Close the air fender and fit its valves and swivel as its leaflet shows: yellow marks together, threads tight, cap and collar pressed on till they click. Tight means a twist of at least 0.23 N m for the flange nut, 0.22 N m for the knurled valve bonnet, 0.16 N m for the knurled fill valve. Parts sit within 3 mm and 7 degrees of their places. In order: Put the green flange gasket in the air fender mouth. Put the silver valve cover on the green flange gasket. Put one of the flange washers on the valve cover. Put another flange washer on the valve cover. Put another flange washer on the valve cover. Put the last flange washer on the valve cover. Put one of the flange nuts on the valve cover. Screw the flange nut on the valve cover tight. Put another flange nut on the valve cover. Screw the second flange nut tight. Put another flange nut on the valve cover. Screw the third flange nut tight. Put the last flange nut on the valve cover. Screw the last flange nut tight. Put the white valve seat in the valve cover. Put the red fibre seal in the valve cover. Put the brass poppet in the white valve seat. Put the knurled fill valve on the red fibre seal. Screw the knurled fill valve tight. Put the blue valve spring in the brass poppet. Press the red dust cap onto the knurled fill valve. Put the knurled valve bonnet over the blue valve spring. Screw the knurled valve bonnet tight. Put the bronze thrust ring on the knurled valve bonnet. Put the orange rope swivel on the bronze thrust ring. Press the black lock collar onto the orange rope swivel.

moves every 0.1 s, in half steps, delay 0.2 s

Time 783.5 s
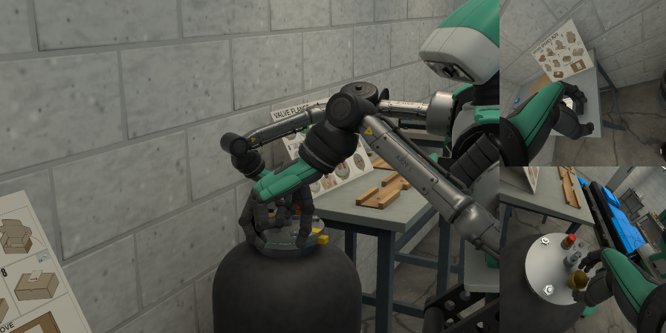C515 R512623601500600501594500535043t514518624i524575625m506576625r490541566l479539560e565558613 L510583459501600501599499484044t515483625i524424625m506423625r490460566l478461560e588578405

Ri500499500m500498500
Rt501511498i499495498m500495498r500500499l500500499
Rt502524495i499489497m499490496r500500497l500500497
Rt503532491i498485496m499486495l501500497
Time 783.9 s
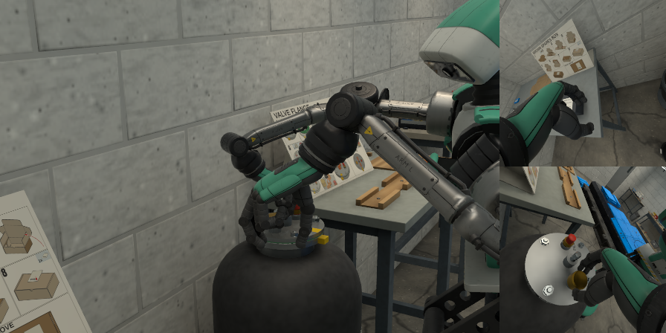C515 R512623601500600501594500535038t515518624i524571626m507571626r490541566l479539560e565558613 L511583459501600501599499484044t515483625i524424625m506423625r490460566l478461560e588578405

Rm499486495r500500497
Rt503530491i498484496m500485495r500500497l501501497
hold
Rr500500497
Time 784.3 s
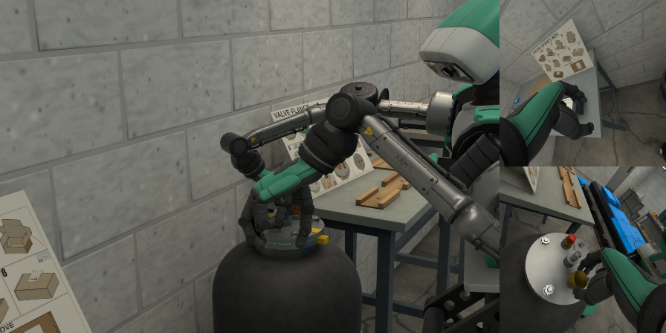C515 R512623601500600501594500535033t514522624i524570625m505570625r490540563l479539557e565558613 L510583459501600501599499484044t515483625i524424625m506423625r490460566l478461560e588578405

Rr500500497l500500498
R500500500500510500500
R500500500500528500500r500501497l500500498
R500500500502544500500
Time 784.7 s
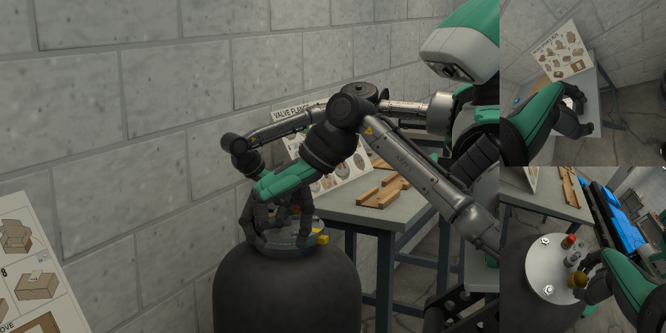C515 R512623601500600501594500535033t514522624i524569625m506570625r490540559l479540554e565558613 L510583459501600501599499484044t515483625i524424625m506423625r490460566l478461560e588578405

R500500500500548500500
R500498498500538500500t508531490r499501499l500501499
R500498498500520500500
Rt511531491m499484494r499501499
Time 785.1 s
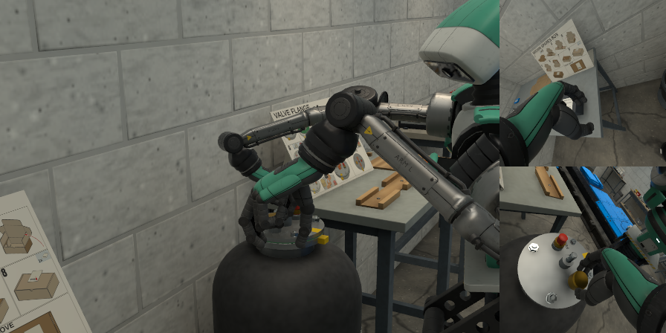C515 R512623601500600501600500506033t509522624i525569625m507570625r490541557l479540552e565560612 L510583459501600501599499484044t515483625i524424625m506423625r490460566l478461560e588578405

hold
Rt512531490r500501499l500501499
R500500498500506500500
R500500498500514500500
